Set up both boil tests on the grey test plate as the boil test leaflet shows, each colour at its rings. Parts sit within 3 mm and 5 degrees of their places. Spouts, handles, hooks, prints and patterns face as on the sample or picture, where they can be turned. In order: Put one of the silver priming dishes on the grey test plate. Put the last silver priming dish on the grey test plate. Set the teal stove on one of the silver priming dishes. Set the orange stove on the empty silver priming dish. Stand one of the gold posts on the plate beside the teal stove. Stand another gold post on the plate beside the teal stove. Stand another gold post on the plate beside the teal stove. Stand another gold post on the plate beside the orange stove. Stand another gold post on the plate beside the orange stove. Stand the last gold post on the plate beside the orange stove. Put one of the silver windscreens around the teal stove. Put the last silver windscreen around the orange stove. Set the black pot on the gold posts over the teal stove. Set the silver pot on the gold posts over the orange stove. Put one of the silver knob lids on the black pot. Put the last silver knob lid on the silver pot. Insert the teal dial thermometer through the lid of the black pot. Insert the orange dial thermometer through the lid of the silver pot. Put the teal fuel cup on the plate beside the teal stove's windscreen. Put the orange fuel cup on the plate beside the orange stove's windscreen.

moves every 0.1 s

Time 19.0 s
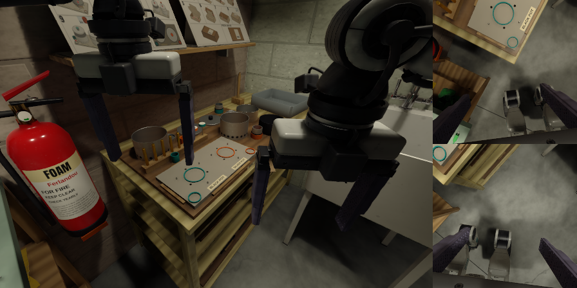C533 R533569296500600500600500491128e604512272 L470552316500600500600500492128e405496280 E505532

hold
R500498500 L500498500
R500493500e500493500 L500493500e500493500
R500487500e500486500 L500486500e500486500
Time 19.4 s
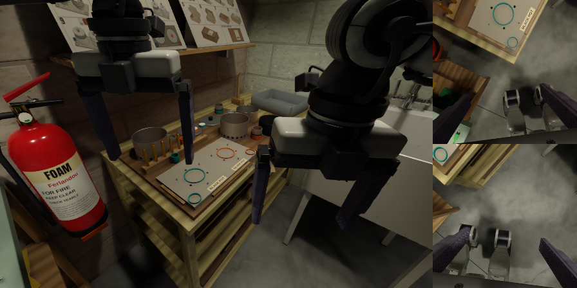C533 R533568296500600500600500491128e604513272 L470551316500600500600500492128e405497280 E505532

R500481500e500481500 L500481500e500481500
R500476500e500479500 L500477500e501479500
R500474500e499478500 L500475500e501478500
R500478500e500479500 L500477500e500479500
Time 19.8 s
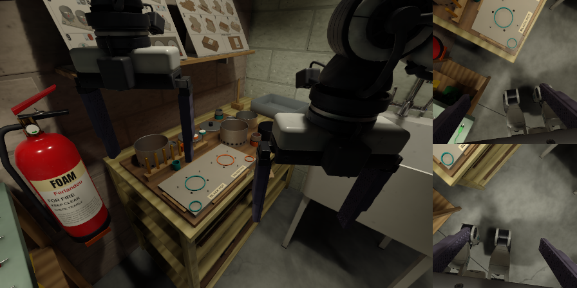C533 R533567296500600500600500491128e603513272 L470550316500600500600500492128e405497280 E505532

R500481500e500479500 L500480500e500479500
R500480500e500479500 L500480500e500479500
R500479500e500479500 L500479500e500479500
R500479500e500479500 L500480500e500479500
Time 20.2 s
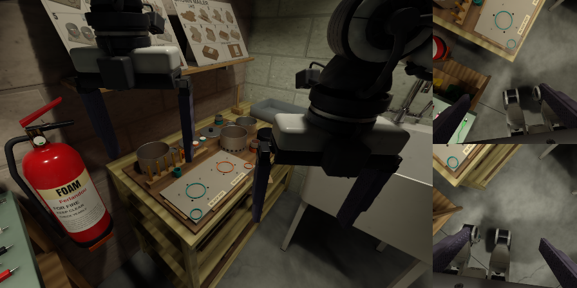C533 R533567296500600500600500491128e603513272 L470550316500600500600500492128e405497280 E505532

R500480500e500479500 L500480500e500479500
R500480500e500480500 L500479500e500480500
R500481500e500481500 L500480500e500481500
R500481500e500481500 L500481500e500481500
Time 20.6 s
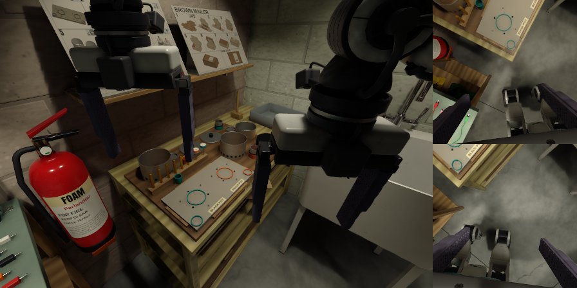C533 R533567296500600500600500491128e603513272 L470550316500600500600500492128e405497280 E505532

R500482500e500481500 L500482500e500481500
R500485500e501483500 L500486500e499482501
R500492500e501488501 L500493500e499488501
hold
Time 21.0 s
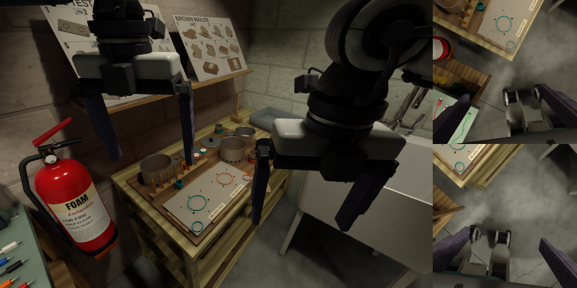C533 R533569296500600500600500492128e604512272 L470552316500600500600500492128e405497280 E505532

hold
hold
hold
hold
L479499495500495500500
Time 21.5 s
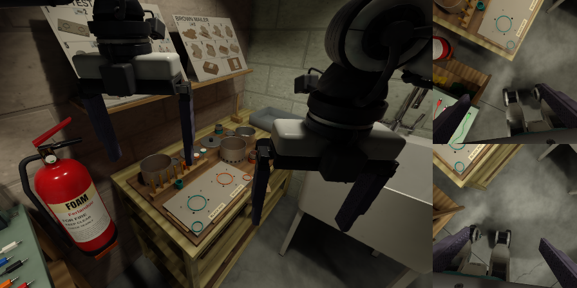C533 R533569296500600500600500491128e604512272 L470552316500600500600500492128e405496280 E505532

L458499491500490500500
L449500489500489500500e461510476
L450500489500489500500e464512474
L452499489500489500500e466515475
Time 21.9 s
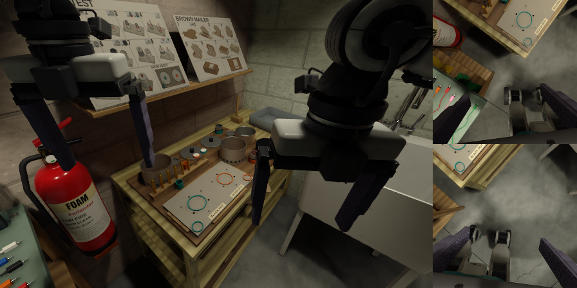C533 R533569296500600500600500491128e604512272 L450552312501600501600499508128e389501270 E505532

L451500489499489501500e469517475
L450500489499489501500e472518475
L451500489500489501500e474521475
L452500490500488501500e477522476
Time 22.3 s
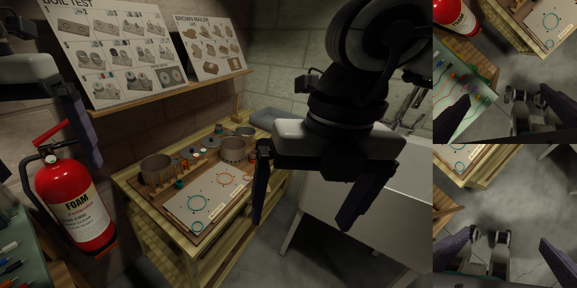C533 R533569296500600500600500491128e604512272 L428552307501600501597499525128e375510259 E505532

L455500490499489501500e481521479
L472500494499494500500
hold
L500499500
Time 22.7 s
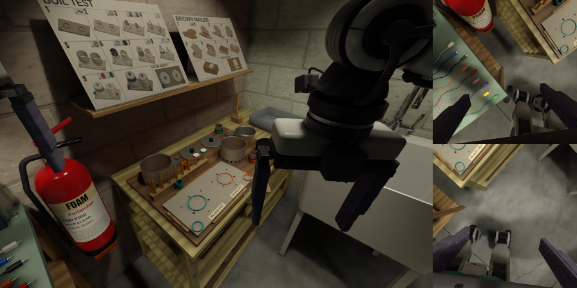C533 R533569296500600500600500491128e604512272 L415552304501600500594499534128e370516253 E505532

hold
L500500500500500501500
R499500499500501500500
R499501497498503501500
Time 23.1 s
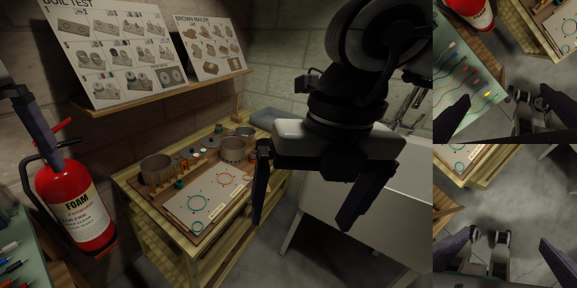C533 R533569295500600500600500491128e604512272 L415552304500600500594500534128e370516253 E505532

R497502495497505503500e504500497
R495503492495508505500e505499495
R493502488493511506500e506499494
R491502486491515507500e508499493
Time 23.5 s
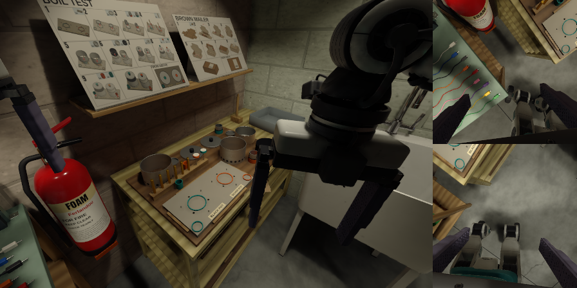C533 R531570292493599493598506479128e605512271 L415552304500600500594500534128e370516253 E505532

R489501485489518509500e509499491
R486499484487521510500e511500490
R483497483484525511500e512500489
R481493484481529512500e513500487
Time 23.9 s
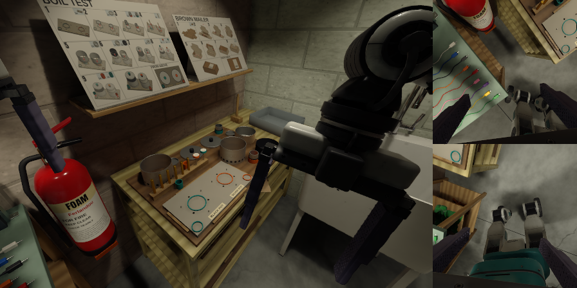C533 R524570285473594479584511446128e610512266 L415552304500600500594500534128e370516253 E505532

R478488487479532512500e514501485 L500500500
R476483491476535513500e514502484
R476477497472538514500e516503482
R477472505468540515500e516504481
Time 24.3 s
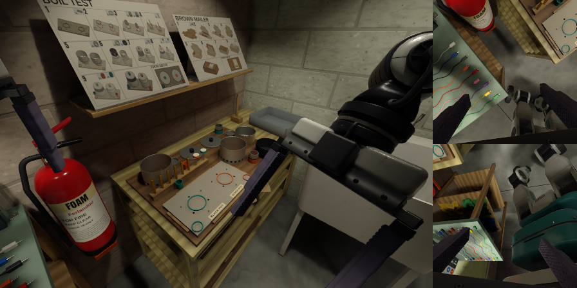C533 R514562281441575470542496409128e616512259 L415552304500600500594500534128e370516253 E505532

R479467516465542516500e516505480
R484463527461544517500e516506479
R492461539457545519500e516508478
R502461550455545521500e515509477
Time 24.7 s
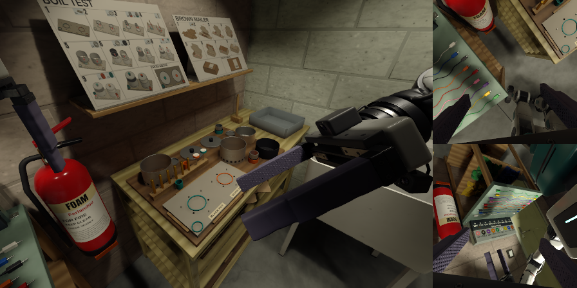C533 R507546293410541487487444418128e623514250 L415552304500600500594500534128e370516253 E505532

R514464559453544524500e515510476
R527469565452542526500e514511477
R540477568452541528500e512511478
R550487567453540530500e511512479
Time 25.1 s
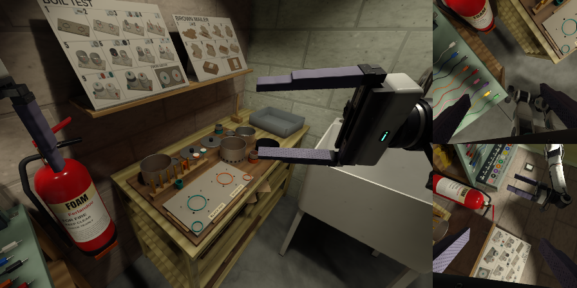C533 R519533321406509533487401492128e629518240 L415552304500600500594500534128e370516253 E505532

R559498562454538532500e510513480
R565510554456536532500e509514481
R567522544457534531500e508514482
R566534532458533530500e506511484
